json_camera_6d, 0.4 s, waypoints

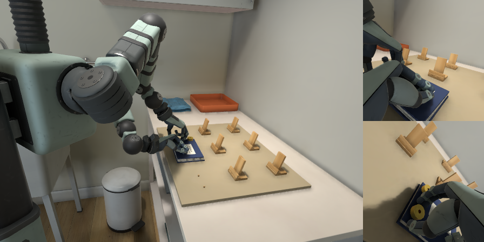R -20 75 937, -4 92 38, 99 -1 12, 33, tips 12 17 104, 20 62 105, 6 62 105, -8 34 56. L 16 110 827, 86 51 5, -29 56 -78, 0, tips 11 -34 104, 18 -40 105, 3 -41 105, -10 -41 101. Base. Camera 472, 4 -92 -38
{"right": {"position": [-0.020, 0.075, 0.937], "rotation": [-0.120, -0.384, 0.916, 0.992, -0.014, 0.124], "gripper": 0.033, "thumb": [0.012, 0.017, 0.104], "index": [0.020, 0.062, 0.105], "middle": [0.006, 0.062, 0.105], "ring": [-0.008, 0.034, 0.056]}, "left": {"position": [0.016, 0.110, 0.827], "rotation": [0.426, -0.650, -0.630, -0.293, 0.559, -0.775], "gripper": 0.000, "thumb": [0.011, -0.034, 0.104], "index": [0.018, -0.040, 0.105], "middle": [0.003, -0.041, 0.105], "ring": [-0.010, -0.041, 0.101]}, "base": [0.000, 0.000, 0.000]}

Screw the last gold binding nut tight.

{"right": {"position": [-0.018, 0.075, 0.937], "rotation": [-0.739, -0.282, 0.611, 0.672, -0.260, 0.693], "gripper": 0.031, "thumb": [0.013, 0.019, 0.104], "index": [0.020, 0.059, 0.105], "middle": [0.006, 0.060, 0.105], "ring": [-0.008, 0.034, 0.056]}, "left": {"position": [0.015, 0.116, 0.830], "rotation": [0.432, -0.645, -0.631, -0.298, 0.558, -0.775], "gripper": 0.000, "thumb": [0.012, -0.037, 0.103], "index": [0.018, -0.041, 0.105], "middle": [0.004, -0.040, 0.105], "ring": [-0.010, -0.043, 0.102]}, "base": [0.000, 0.000, 0.000]}
